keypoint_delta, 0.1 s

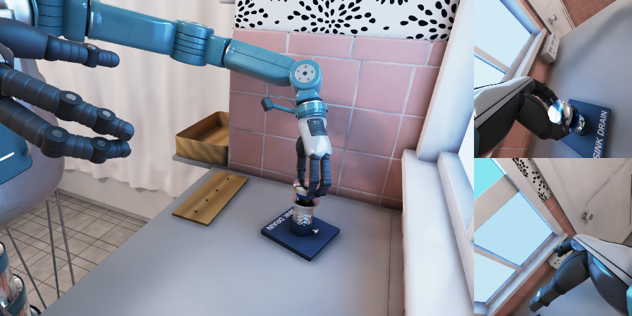R -109 73 281, 84 33 44, 32 34 -88, 96, tips 15 -12 123, 21 106 124, 4 106 125. L 160 337 590, 0 100 0, -21 0 98, 51, tips 16 -11 124, 24 -78 125, 6 -78 125. Base. Camera 469, 1 43 90, 100 -3 0

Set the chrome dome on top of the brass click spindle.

R500500500 L501501501483499501517501503t501501500i500498500m500499500 B500500500
